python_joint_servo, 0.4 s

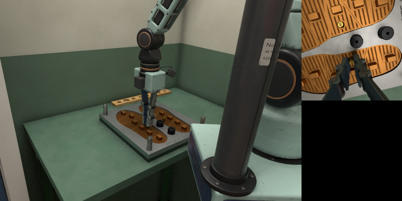R joints -27 30 17 121 -16 32 107, 334 262 906, -2 -2 -100, -79 -61 2, 11. Torso joints 398. Base. Camera -376 280 1284, 92 -3 -39, -1 -100 5
arm.servo_j([-0.463, 0.521, 0.290, 2.115, -0.273, 0.566, 1.864])
arm.gripper.move(0.011)
torso.move(0.398)
base.move(0.000, 0.000, 0.000)

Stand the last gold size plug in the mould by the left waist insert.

arm.servo_j([-0.466, 0.526, 0.287, 2.115, -0.275, 0.560, 1.866])
arm.gripper.move(0.000)
